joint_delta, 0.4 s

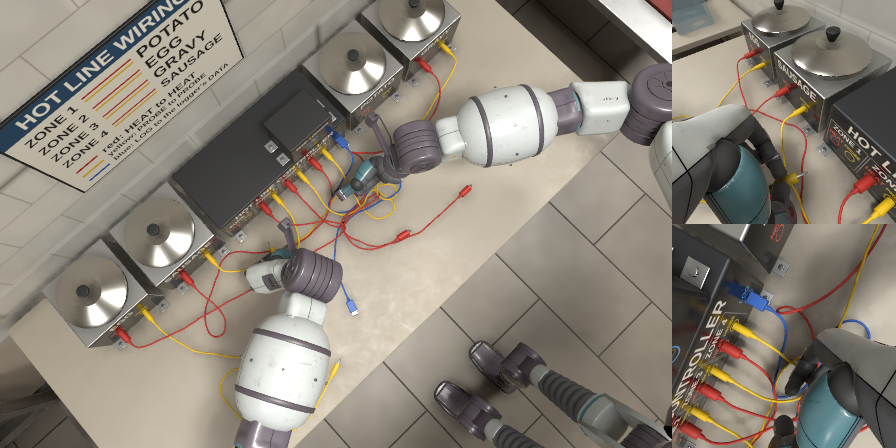R joints 85 44 -80 100 -104 58 -29, 738 -46 88, 21 87 -45, 5 -47 -88, 14, tips 24 34 133, 26 83 135, 9 54 93. L joints 96 43 -91 106 -130 86 -33, 750 155 108, 25 -37 -89, -31 -90 29, 0, tips 25 -45 132, 27 -70 135, 9 -56 78. Torso joints 500. Base. Camera 550 151 1260, 13 -12 -98, -73 -68 -2

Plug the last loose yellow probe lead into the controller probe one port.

R500500500501500500500499t500500500i500500500m500500500 L463420502364507498598500t503483491i504516491m500500500 B500500500
